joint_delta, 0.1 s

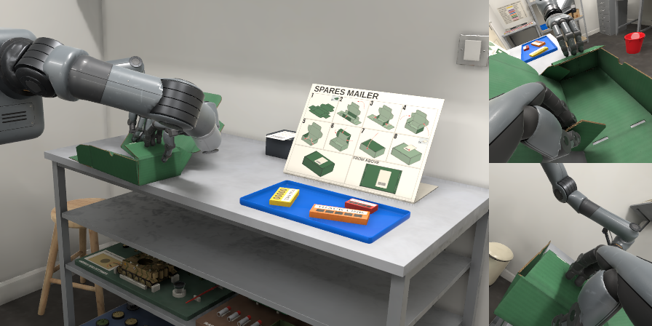R joints 42 72 -66 98 -27 44 81, 492 -104 893, 4 46 -89, 7 89 46, 56, tips 17 11 123, 27 83 125, 6 83 125, -16 83 121. L joints 59 33 -41 60 100 -94 -55, 597 118 874, -33 2 -94, 5 100 1, 0, tips 17 -39 122, 24 -52 124, 6 -53 124, -13 -54 120. Torso joints 620. Base. Camera -570 -1277 1307, 75 60 -28, 63 -78 2

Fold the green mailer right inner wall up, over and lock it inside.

R501500498499498500502499t500500500i500501500m500498500r500500500 L484514504539495516506500t504472486i499517491m500510495r500502499 B500500500
